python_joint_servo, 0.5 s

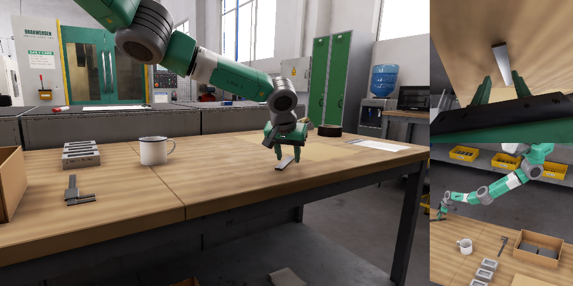R joints 34 59 91 51 -33 -53 -66, 352 -600 30, 41 -35 -84, 64 77 0, 44. Torso joints 319. Base. Camera -351 -253 235, 96 -16 -21, -16 -99 0
arm.servo_j([0.602, 1.024, 1.582, 0.899, -0.583, -0.923, -1.152])
arm.gripper.move(0.044)
torso.move(0.319)
base.move(0.000, 0.000, 0.000)

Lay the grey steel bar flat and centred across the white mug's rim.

arm.servo_j([0.620, 1.039, 1.583, 0.831, -0.621, -0.874, -1.107])
